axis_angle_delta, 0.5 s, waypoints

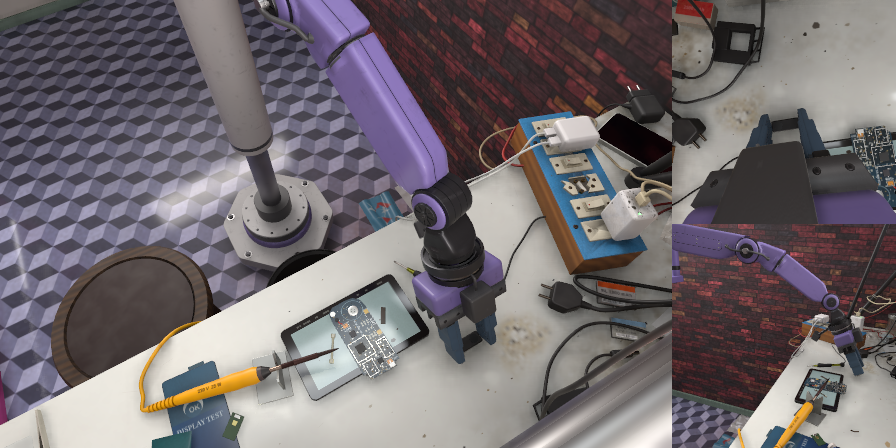R 763 59 26, 50 0 -87, 0 -100 0, 39. Camera 841 -142 616, -47 20 -86, 48 88 -6

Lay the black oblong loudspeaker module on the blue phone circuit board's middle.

position: -4.6 -6.5 3.5; rotation: -0.01 -0.29 0.96 0.5; gripper: 2.9
